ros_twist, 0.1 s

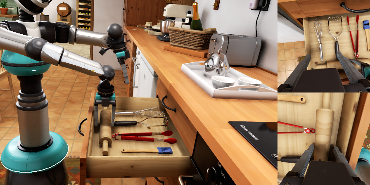R 496 60 55, 1 0 -100, -70 -71 0, 59. L 453 241 217, 20 21 -96, 70 -71 -1, 80. Camera 1120 -576 543, -55 76 -35, 79 61 9

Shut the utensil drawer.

right_twist: {linear: {x: 0.009, y: -0.024, z: 0.193}, angular: {x: 0.00, y: 0.00, z: 0.00}}
right_gripper: {position: 0.059}
left_twist: {linear: {x: -0.009, y: -0.020, z: -0.010}, angular: {x: 0.00, y: 0.00, z: 0.00}}
left_gripper: {position: 0.080}
